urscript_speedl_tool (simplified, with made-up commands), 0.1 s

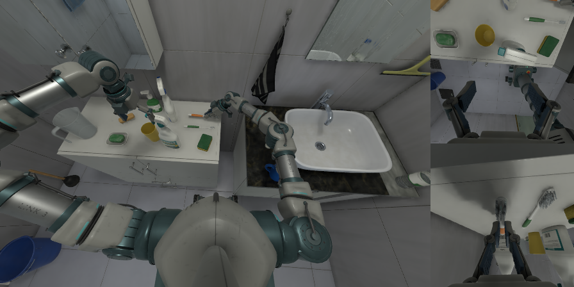R -53 733 570, -66 75 8, -11 0 -99, 9. L -299 465 342, 0 100 0, 100 0 -2, 96. Base. Camera 1625, 0 89 45, 100 0 0

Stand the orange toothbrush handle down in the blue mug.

right: speedl(in_tool([-0.045, 0.001, -0.049, 0.00, 0.00, 0.00]), a=5)
right: rq_move(255)
left: speedl(in_tool([0.000, 0.000, 0.000, 0.00, 0.00, 0.00]), a=5)
left: rq_move(0)
set_base([0.000, 0.000, 0.00])
